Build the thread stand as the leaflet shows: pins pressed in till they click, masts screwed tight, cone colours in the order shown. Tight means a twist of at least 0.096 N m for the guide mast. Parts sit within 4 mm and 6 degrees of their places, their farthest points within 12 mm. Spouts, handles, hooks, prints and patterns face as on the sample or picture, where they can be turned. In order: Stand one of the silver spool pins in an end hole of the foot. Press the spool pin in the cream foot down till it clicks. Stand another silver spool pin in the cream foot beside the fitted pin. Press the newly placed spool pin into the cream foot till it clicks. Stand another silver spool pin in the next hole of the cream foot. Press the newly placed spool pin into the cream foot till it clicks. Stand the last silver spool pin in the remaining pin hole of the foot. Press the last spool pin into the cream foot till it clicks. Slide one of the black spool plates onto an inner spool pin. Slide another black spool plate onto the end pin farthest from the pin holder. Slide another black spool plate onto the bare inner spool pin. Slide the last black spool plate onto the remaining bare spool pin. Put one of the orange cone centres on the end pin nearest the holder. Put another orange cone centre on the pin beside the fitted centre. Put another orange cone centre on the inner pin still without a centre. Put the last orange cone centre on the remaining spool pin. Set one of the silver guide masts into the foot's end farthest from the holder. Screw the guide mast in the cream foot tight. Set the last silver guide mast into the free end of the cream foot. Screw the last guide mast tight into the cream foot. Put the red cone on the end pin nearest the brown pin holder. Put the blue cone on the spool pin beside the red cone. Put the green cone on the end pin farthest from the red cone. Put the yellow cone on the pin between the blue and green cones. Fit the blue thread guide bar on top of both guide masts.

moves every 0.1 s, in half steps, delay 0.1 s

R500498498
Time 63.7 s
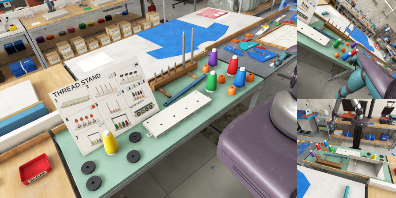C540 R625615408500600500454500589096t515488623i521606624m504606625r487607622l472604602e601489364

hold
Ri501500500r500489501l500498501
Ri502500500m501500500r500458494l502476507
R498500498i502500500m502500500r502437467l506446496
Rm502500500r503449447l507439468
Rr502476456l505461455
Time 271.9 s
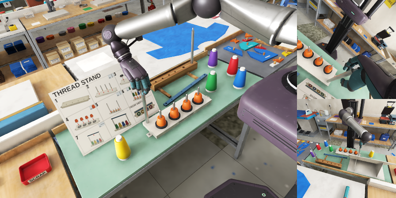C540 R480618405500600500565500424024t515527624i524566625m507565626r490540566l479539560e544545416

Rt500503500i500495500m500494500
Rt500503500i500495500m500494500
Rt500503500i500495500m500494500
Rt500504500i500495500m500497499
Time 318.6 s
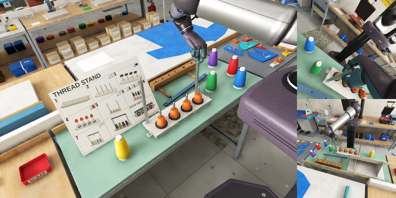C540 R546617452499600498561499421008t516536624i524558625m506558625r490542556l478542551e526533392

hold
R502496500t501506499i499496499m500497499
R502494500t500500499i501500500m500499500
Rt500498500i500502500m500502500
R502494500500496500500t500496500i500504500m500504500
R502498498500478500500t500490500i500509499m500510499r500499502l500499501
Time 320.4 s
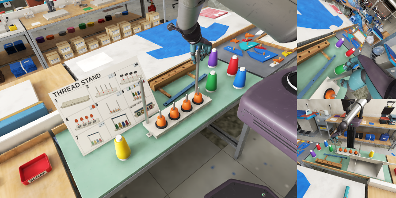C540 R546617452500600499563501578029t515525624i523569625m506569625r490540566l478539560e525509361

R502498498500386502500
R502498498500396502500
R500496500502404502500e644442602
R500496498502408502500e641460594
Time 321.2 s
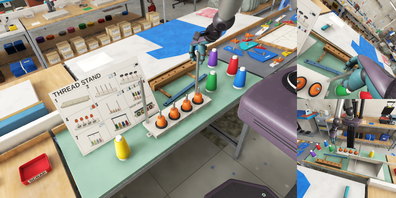C540 R546618452501600500446501584029t515525624i523569625m506569625r490540566l478539560e570487391

R502494502500424502500e552514539
R504498500500414502500e500522530
R502502498498404500500
R504502496498390500500
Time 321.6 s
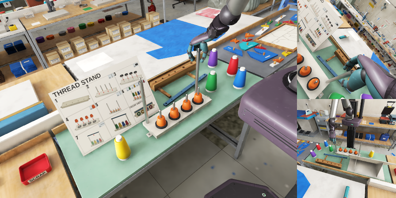C540 R545617452500600501414499551029t515525624i523569625m506569625r490540566l478539560e582489399

R506500496498380498500
R508500496500372500500
R504500496500368500500
R504500498500366500500
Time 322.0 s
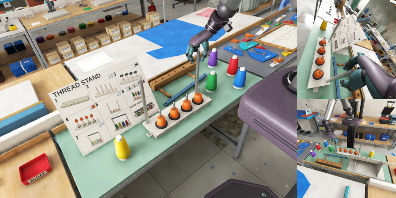C540 R545617452500600501401500484029t515525624i523569625m506569625r490540566l478539560e578496406

R502500498498366498500
R502500498498368498500e438562527
R502500498498372500500e407560507
R500498498500390500500e399550488
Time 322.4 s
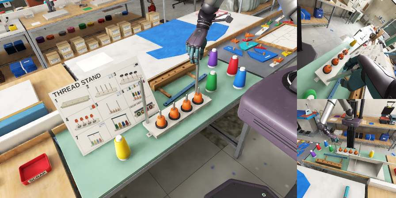C540 R546617452500600500443500418029t515525624i523569625m506569625r490540566l478539560e571506413

R498498498500414500500e407540479
R498498498500450500500
R500498498500476500500
R502500500500494500500
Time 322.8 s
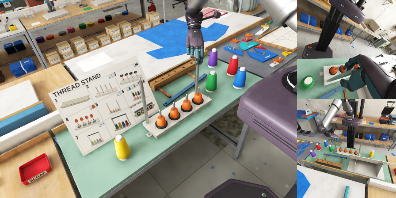C540 R546617452500600500496500400029t515525624i523569625m506569625r490540566l478539560e556513411

hold
R502500498
R502498498t500505500i500496500m500495500
hold
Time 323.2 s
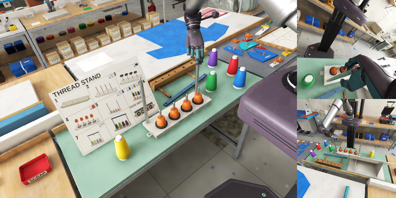C540 R546617452500600500498500400029t515525624i523569625m506569625r490540566l478539560e556513410

Rt500505500i500496500m500495500
Rt500504500i500496500m500495500
Rt499504500i500496500m500495500
Rt499504500i500496500m500495500
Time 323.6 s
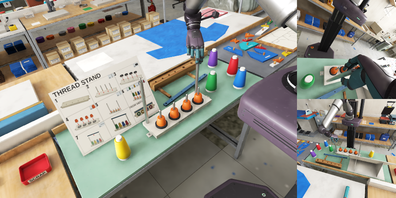C540 R546617452500600500498500400018t516530624i524564625m506563625r490540566l478539560e556513410

Rt500504500i500496500m500495500
Rt500502500i500496500m500495500
Rt500499500i500495500m500495500
Rt500505499i500499500m500499499l501500499
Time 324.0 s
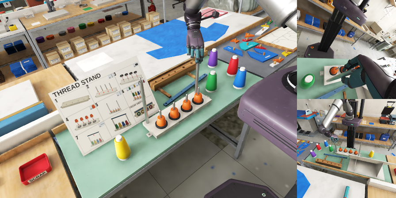C540 R546617452500600500498500400011t515533625i524559626m506557626r490540566l478539560e556513410

Rt501511497i499497499m500497498r500501498l501501498
Rt502516495i499496498m499496497r500500497l501500497
R502500498500504500500i499494497m499494497r500500497l501500497
R502500498500522500500t501515495i499493497m499493497r500500497l500500497e488506495
R502498496500548500500i499492498r500500497
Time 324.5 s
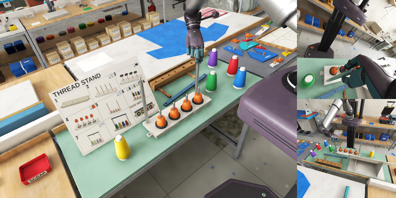C540 R546617452500600500498500400008t515535624i524559625m506556625r490540563l479539557e556513410

R502498496500584500500m500495498r500500497l500500498
R502498498500612502500i498493498r500500497l501501498
R502500498500630502500
R502498498500636502500t503514495r500501497l500501498
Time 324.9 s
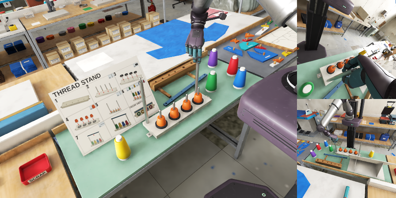C540 R546617452500600500458500409007t514535624i524558626m506555625r490540560l479539554e557511410

R500498496500638500500
R500498496500638500500
R500498496500638500500m500496498r499501499l500501499
R498498498500638502500
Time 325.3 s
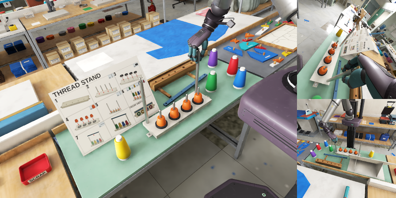C540 R546617452500600500405500469007t514535624i524558625m506555624r490541557l479540552e561502404

R498498498502638502500
R498498498502638500500m500497499r500502499
R498498498500636500500e472464426
R498498498500634500500
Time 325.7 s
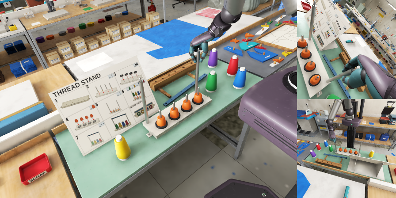C540 R546617452500600500413500549007t514534624i523558625m506554624r490542556l478541552e562493394

R498500498500634500500
R498500496500636500500
R498500498500636500500t504516495m500498499l500500499
R498498498500638500500e381560401
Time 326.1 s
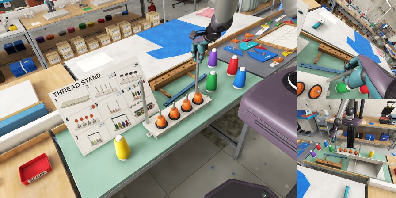C540 R546617452500600500474500597007t514534624i523557625m506554625r490543556l478541551e551491380

R498498498502638500500
R498498500502638500500e418572457
R498498500502636500500
R498500502500638500500
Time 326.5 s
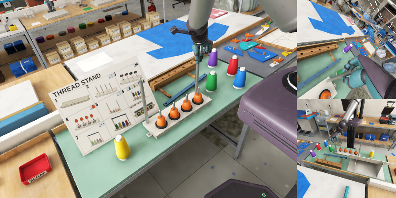C540 R546617451500600500554500584007t514534624i524558625m506555625r490543556l478541551e532502366

R498500502500638500500
R498500502500638500500
R500500502500636500500
R500500502498634500500
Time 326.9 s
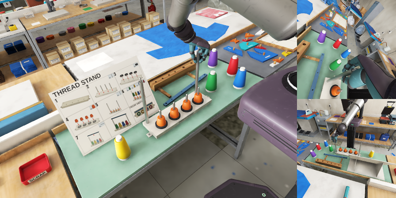C540 R546617451500600500598500518007t514535624i524558625m506556625r490543556l478541551e525514372

R502500502498616500500t505514496i498492497m500495498
R502498500498592502500
R502498500500556502500
R502498500500528502500
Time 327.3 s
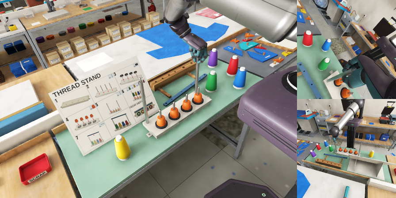C540 R546617452500600500586499449007t514536624i523559625m506556625r490543556l478541551e527523386

hold
hold
hold
Rt502508498i499495498m500498499
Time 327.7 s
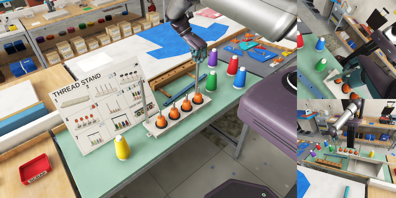C540 R545617452500600500579500439007t515536624i523559626m506555625r490543556l478541551e528524389

R504498500t500501500i500499500m500499500
R504496500t500498500i500502500m500502500
R504496500500496500500t500496500i500504500m500504500
R504498500500478500500t500491500i500509500m500511500r500499502l500499501
R504500498500452500500t500490500i500509500m500514500r500498504l500499503
R502502498500416500500t500494500i500505500m501511500r500497505l501498506
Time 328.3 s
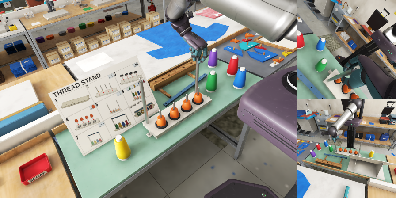C540 R546617452500600500581500442017t515531625i523564626m505561625r490543556l478541551e528524388

R500500496500388500500m501504500r500499506
R502500498500370500500i500499500m501499500l501500502
R502498498502364500500m500498500r500501503l500500502
R502498498502362500500r500500502
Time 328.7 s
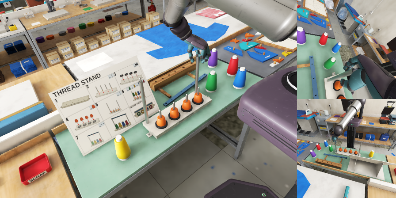C540 R546618452500600499600500497030t515525625i523569626m506570625r490541563l479539556e525517376

R502498498502362500500r500500502l500499503
R502498498500362498500l500500502
R502498498502364498500r500499501
R502500498502364500500
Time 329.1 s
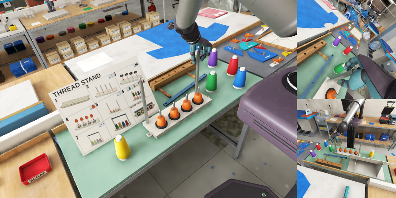C540 R546617452500600499570501571029t515525625i523569626m506569625r490541565l478539559e530505366

R502500496500362502500
R502500496500362502500l501500500e617436595
R502496498500364502500
R502496498500366502500e628468605
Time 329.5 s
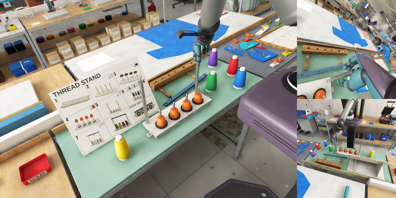C540 R546618452501600499495501600029t515525625i523569626m506569625r490540566l478539559e545493375

R500496498500370502500
R502496498500370504500
R502498498500368502500e546528575
R506500496498364502500
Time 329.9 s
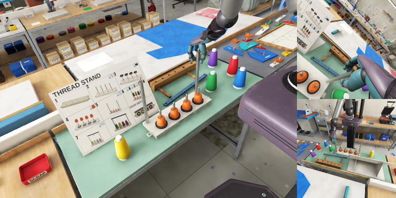C540 R545617452501600501426500567029t515525625i523569626m506569625r490540566l479539559e564490391

R508500496498364500500
R508500496498364500500
R508500498498364500500
R506500498498362500500
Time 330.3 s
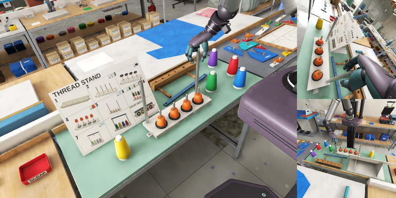C540 R545617452500600501400500491029t515525625i523569626m506569625r490540566l479539559e566497402

R506500500498362498500
R504500500498364498500
R502500500500366498500
R502500500500384500500
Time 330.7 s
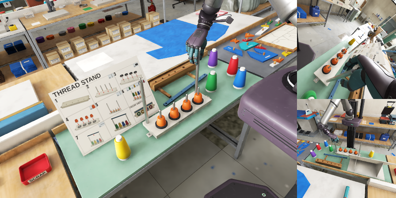C540 R546617452500600501439500421029t515525625i523569626m506569625r490540566l479539559e561508410

R502500500500406500500e452536495
R502498500498442500500
hold
R502498500500492500500
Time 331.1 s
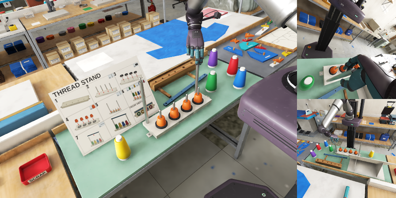C540 R546617452499600500495500400029t515525625i523569626m506569625r490540566l479539559e554514410

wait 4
R502500498
hold
R504500498
hold
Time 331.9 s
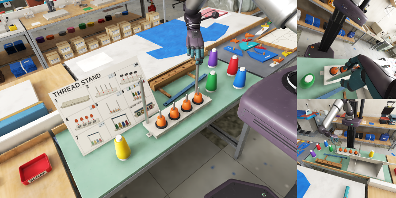C540 R546618452500600500499500400029t515525625i523569626m506569625r490540566l479539559e553514409

hold
Rt500506500i500494500m500495500
hold
Ri500494500m500495500
Rt500505500i500494500m500495500
Rt500505500i500494500m500495500
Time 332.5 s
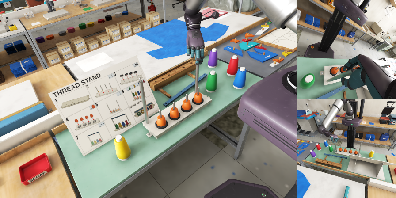C540 R546618452500600500499500400019t515530625i523563626m506564625r490540566l479539559e553514410

Rt500505500i500493500m500495500
Rt500501500m500495500
Ri500499499m500495500
Rt501504499i499495499m500499500
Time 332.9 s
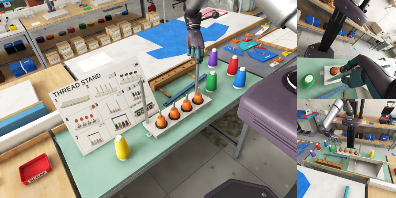C540 R546617452500600500499500400010t515533625i524558627m506558626r490540566l479539559e553514410

R502500500t501510497i499493498m500498498r500500499l500500499
Rt501513496i499492497m500497497r500500497l500500497
hold
R502498500500508500500m500496498r500500497
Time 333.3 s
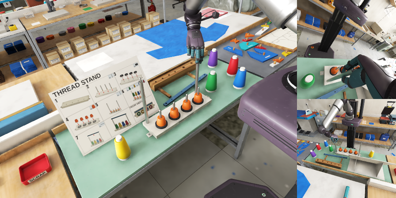C540 R546618452500600500499500400008t515534624i525557626m506558625r490540564l479539557e553514410

R502498498500530500500r500500497l501501498
R502498498500558500500i498492498l501501498
R502498498500594500500r500500497l501501498
R502498498500618500500t502511497i498493498r500500497l500500498
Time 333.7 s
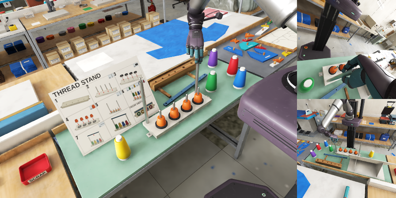C540 R546618452500600500478500403008t514535624i525556626m507558625r490540561l479540555e555514410

R502498500500632500500
R500498500500636500500t503512497m499495498r500501498l500500498
R500498500502636502500
R500498500502636502500t503513496i497492497l500501498
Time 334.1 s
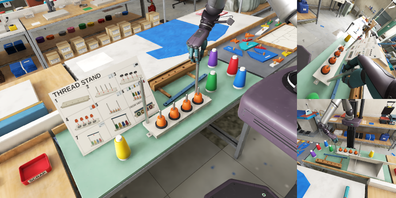C540 R546618452501600500415500447008t514535625i525556626m506558625r490540558l479540552e560506408

R500498498502636502500t503514495m500495498r499501499
R500498500500636500500t503515495i497491497
R498498500502636500500r500501499l500501500
R498498502502636500500r500501499
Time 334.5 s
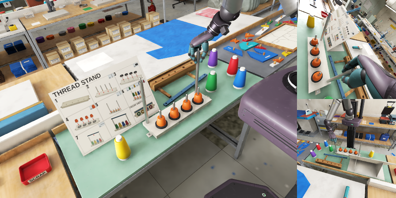C540 R546618452500600500404500526008t515534625i524556626m506556624r490541557l478541551e563496399

R500498500502634500500
R500500500500632500500e437488418
R500500500500632498500
R500500500500634498500
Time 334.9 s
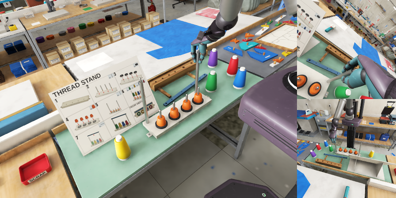C540 R546618452500600499453500588008t514534625i524556626m506556624r490542556l478542551e558490387

R500498500502634498500
R500498500502636498500
R500498500502636498500e400572434
R500500500502636500500
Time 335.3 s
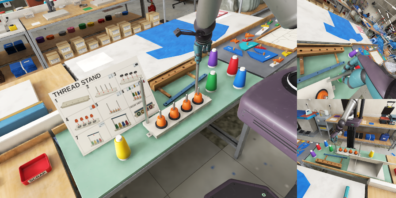C540 R546618452500600499532501595008t514534625i524556626m506556624r490542556l478542551e538497370

R500500502502636498500
R500500500500636498500
R500500500498636498500
R500500502498636500500
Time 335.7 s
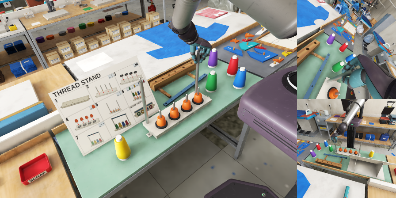C540 R546618452500600500592500540008t514534624i524556626m506557625r490542556l478542551e527509367

R500500502500634500500
R502500500500628500500
R502500500500608500500
R502498502498580502500
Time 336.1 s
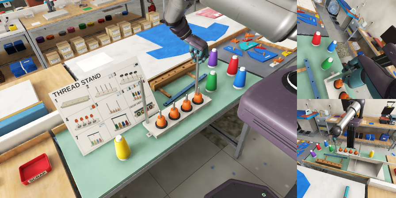C540 R546618452500600501593500462007t514534624i524556626m506557625r490542556l478542551e525521381

R502498500498546502500
Rt504515495m500496498r500501499
Rt504511497i498492497m500497499
hold
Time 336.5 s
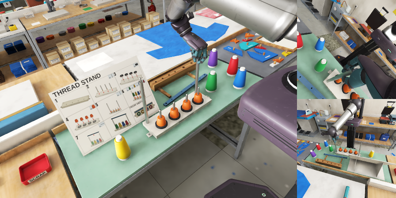C540 R546618452500600500578500438007t514535624i524557626m506557625r490543556l478542551e527525389

hold
Rt502507498i499495498m500498499
R502498500t500502500i500499500m500499500
R502496500t500498500i500501500m500501500
R502496500500496500500t500496500i499503500m500504500
R504498500500476500500t500494499i499507499m500507499r500499501l500500501
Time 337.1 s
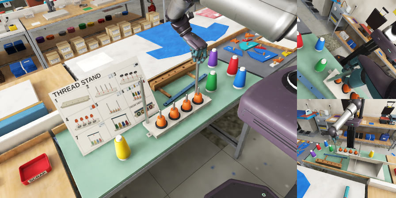C540 R546618452500600500579500438010t514534625i525558627m506558625r490543556l478542551e528524389

R504502500500450500500t500491500i500514499m500512500r500498504l501498503
R502502498502416500500t500494500i500511499m500508500r500497505l501497504
R502500498502388500500i500505499r500499506l500499504
R502498498500370500500i500499500l500499503
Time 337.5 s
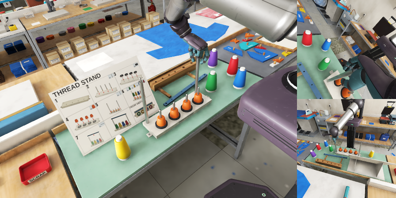C540 R546618452500600500592500460029t514525624i524570626m506569625r490541559l479540554e526522384

R502498498500364500500t501500500i500498500r500500502
R502498498500362500500r500500502l500500502
R502498498502362500500r500500502
R502498498502362500500r500500502l501500502
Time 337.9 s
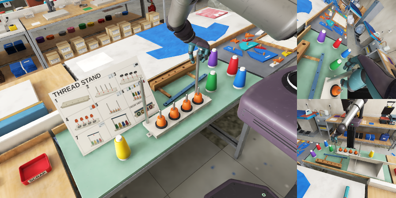C540 R546618452500600499593501537030t515525624i524569625m506569625r490540563l478539557e526512370

R502498498502362500500r500500502
R502498498502362500500
R504500498502362500500l500500501
R504500496500364500500e617438593
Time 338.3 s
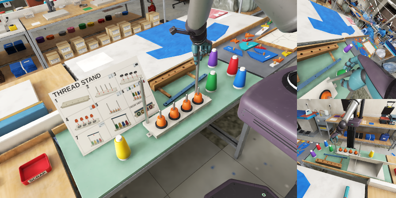C540 R546618452500600499536501593030t515525624i524569625m506569625r490540566l479539559e535499368

R502498498500366502500
R500496498500372502500e634464606
R500494498500376504500
R502496498500374504500e582506579
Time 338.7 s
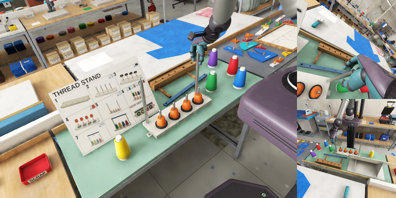C540 R546618452502600500458501591030t515525624i524569625m506569625r490540566l479539560e556490385

R504498498500370502500
R506500496498366500500
R506500496498364500500
R508500498498362500500
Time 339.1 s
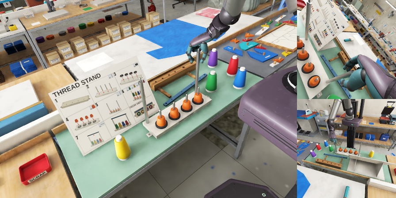C540 R545618452500600501406500535030t515525624i524569625m506569625r490540566l479539560e566493397

R508500498498362500500
R508500500498362500500
R506500498498364500500
R506500500498364500500
